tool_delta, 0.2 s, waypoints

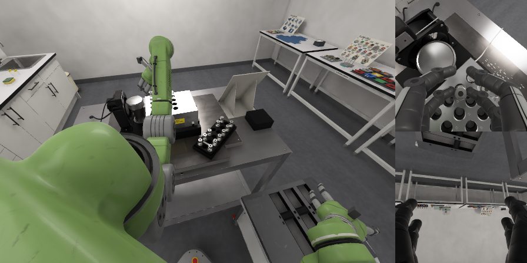R 440 505 152, 69 57 44, -53 0 85, 126, tips 18 -74 147, 18 74 147, -18 74 147, -18 -74 147. L -250 406 682, -47 84 27, 51 0 86, 14, tips 18 15 147, 18 -15 146, -18 -16 147, -18 16 147. Base. Head 42 46. Camera 1683, 0 72 69, 100 0 0

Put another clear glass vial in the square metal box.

R500500500500500500500t500500500i500500500m500500500r500500500 L497499508500501500501t500500500i500500501m500506498r500494498 B500500500
